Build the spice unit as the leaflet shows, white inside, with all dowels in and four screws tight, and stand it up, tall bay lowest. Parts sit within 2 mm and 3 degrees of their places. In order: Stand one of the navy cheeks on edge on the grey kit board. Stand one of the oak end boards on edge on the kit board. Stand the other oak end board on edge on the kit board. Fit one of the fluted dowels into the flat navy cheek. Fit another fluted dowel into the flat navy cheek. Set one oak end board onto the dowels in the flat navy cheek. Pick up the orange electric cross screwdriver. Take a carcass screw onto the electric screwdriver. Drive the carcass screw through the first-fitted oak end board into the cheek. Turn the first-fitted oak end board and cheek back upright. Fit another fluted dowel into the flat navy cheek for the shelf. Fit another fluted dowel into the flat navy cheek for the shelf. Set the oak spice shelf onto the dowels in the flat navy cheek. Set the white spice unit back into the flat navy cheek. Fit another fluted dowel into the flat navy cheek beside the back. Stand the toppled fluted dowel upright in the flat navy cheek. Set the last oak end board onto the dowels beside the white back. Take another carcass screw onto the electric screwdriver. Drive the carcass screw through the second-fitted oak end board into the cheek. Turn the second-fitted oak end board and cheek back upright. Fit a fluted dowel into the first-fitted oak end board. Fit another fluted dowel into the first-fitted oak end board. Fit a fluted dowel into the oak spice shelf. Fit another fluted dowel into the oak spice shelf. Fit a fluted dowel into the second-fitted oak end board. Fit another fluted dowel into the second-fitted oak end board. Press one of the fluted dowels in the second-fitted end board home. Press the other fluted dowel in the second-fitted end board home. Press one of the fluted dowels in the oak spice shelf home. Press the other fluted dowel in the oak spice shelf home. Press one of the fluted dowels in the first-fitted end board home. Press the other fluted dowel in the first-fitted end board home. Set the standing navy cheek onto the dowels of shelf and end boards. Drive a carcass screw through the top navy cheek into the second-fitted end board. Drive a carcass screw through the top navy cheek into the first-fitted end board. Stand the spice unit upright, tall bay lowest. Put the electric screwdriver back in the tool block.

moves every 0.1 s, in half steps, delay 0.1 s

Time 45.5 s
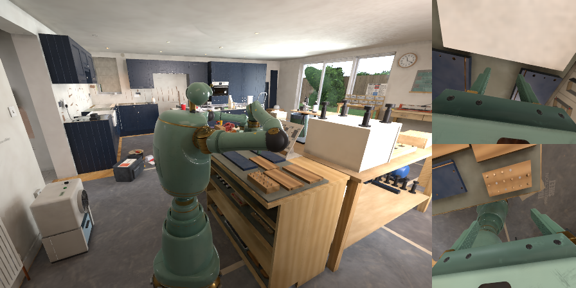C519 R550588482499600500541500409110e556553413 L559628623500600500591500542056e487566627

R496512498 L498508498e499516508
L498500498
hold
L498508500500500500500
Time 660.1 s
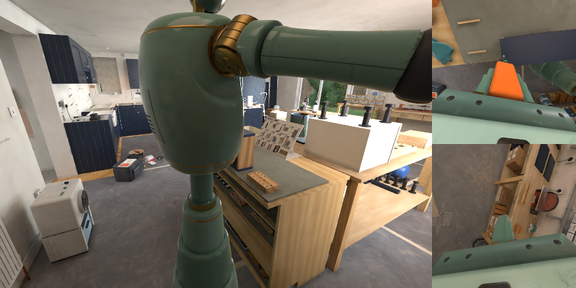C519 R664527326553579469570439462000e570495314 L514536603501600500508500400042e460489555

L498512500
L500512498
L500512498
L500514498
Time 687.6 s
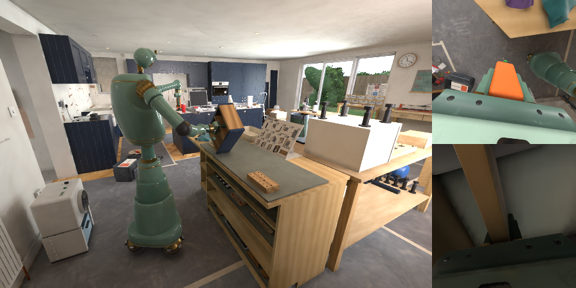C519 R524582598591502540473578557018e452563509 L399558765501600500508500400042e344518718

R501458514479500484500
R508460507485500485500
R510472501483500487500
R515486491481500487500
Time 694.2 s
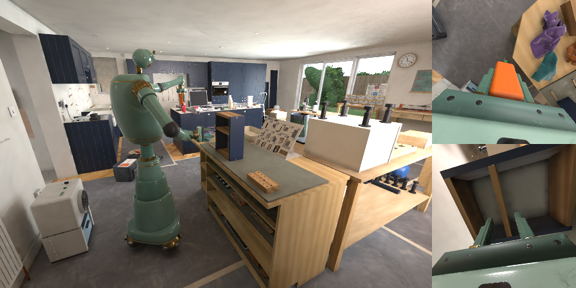C519 R496591586594501534500600499046e436563501 L407547781500600501588500453042e360511727

B498535465
B497538462
B497541459
B497544457
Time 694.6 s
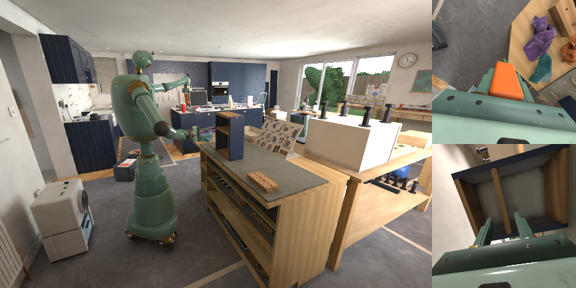C519 R489591586597501525499600499046e420563508 L420547789500600501583501444042e368511740

B497546454
B498548453
B498548453
R500504498 B497549451
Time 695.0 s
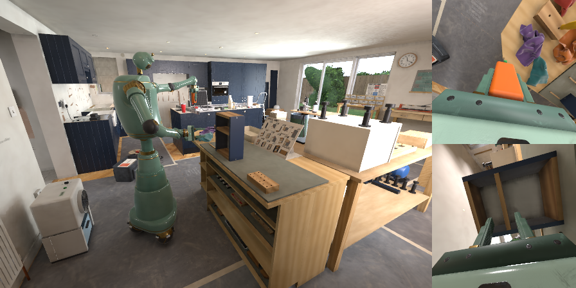C519 R480591587599501511499600499046e401563519 L438547797500600501575500434042e381511756

B497549451
B497549451
B497548452
B497547454
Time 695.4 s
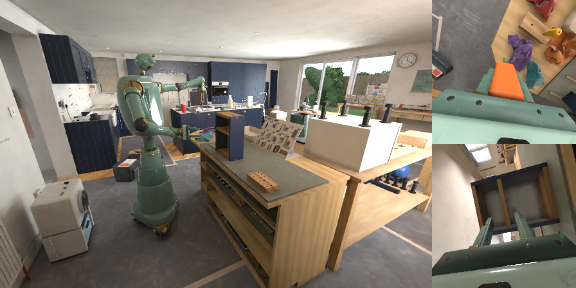C519 R468591589600501494499600499046e382563534 L463547804500600501563500422042e398511772

B497546454
B498544456
B498541460
B497538462
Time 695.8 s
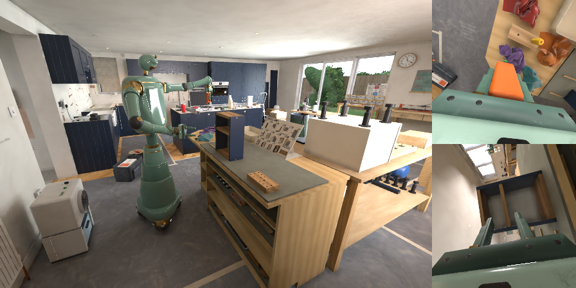C519 R460591593598501481499600500046e366563550 L484547806501600501551500414042e415511783

B497535465
B498532468
B498528473
B498523477
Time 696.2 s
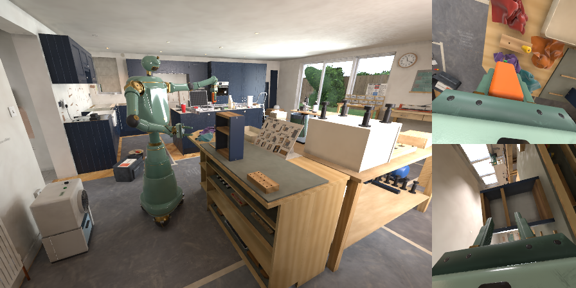C519 R454591597596501471499600500046e355563564 L499547806501600501542500409042e429511791

B499520480
B499515485
B499510490
B499506495
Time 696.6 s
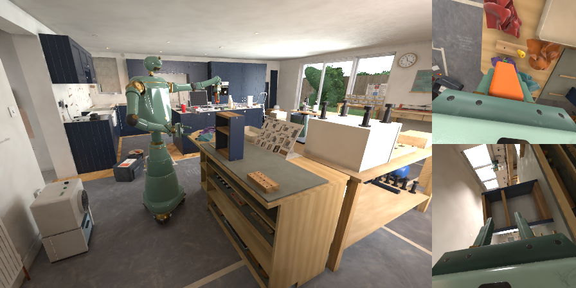C519 R451591599594501466499600500046e350563573 L508548806501600501537500407042e437511794

hold
hold
hold
hold
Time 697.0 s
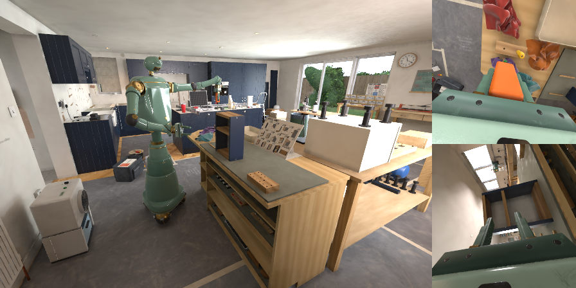C519 R450591599594501465499600500046e349563574 L508547806501600501537500407042e438511795

hold
L498500500
R498510500e496510502 L498506500e502506498
R498522500e490528505 L498520500e502522500
R500538500e487546507 L500536498e502538500
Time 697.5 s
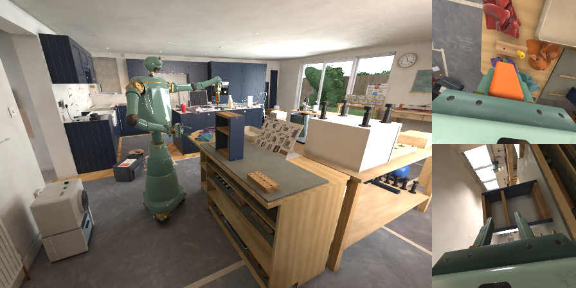C519 R450593599594501465499600500046e349563574 L508548806501600501537500407042e438512795

R500548500e489554507 L500548500e502546502
R498556500e489556509 L500554500e500548504
R498548498e492550505 L498546500e500544504
R498544500e494546504 L498540500e502542502
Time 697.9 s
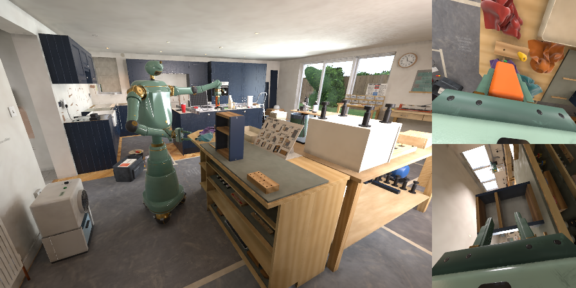C519 R450603599594501465499600500046e347575576 L508559806500600501537501407042e438521796

R498542500e496546502 L498538500e502538502
R500544500e496548502 L498542500e502540504
R500546500e494550504 L498544500e502544504
R498544500e494548504 L500542498e502542502
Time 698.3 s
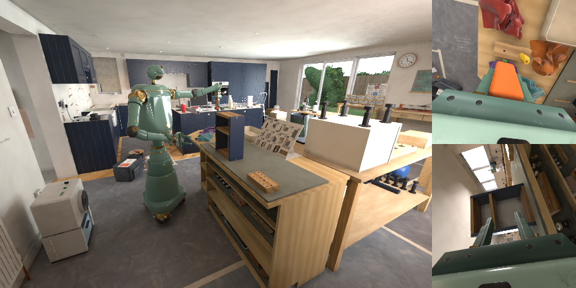C519 R450611599594501465499600500046e346585577 L508566806501600501537501407042e438531797

R498540500e494544502 L498538498e502538504
R498538498e494546504 L498536500e500538506
R498532500e492546501 L498530502e502536504
R500518500e492536501 L498518500e502526502
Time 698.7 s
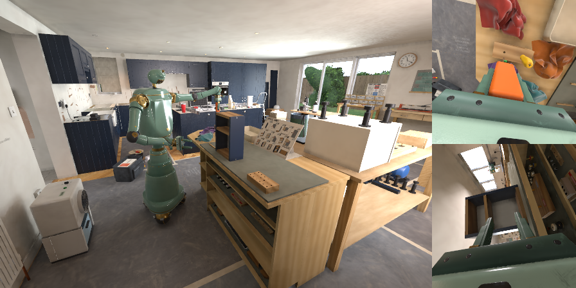C519 R450620599594501465499600500046e344595578 L508576806501600501537501407042e438540798

L498504500
hold
hold
hold
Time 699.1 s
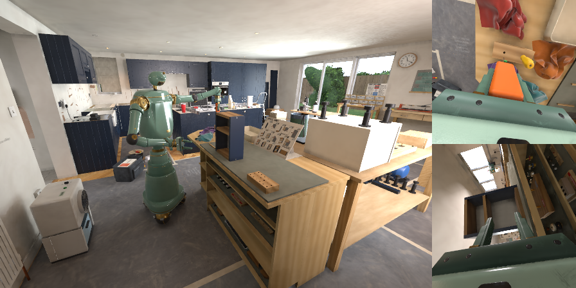C519 R450621599594501465499600500046e343600578 L508577806501600501537500407042e439543798

hold
L500510500
L502520500
R498504500 L506530500
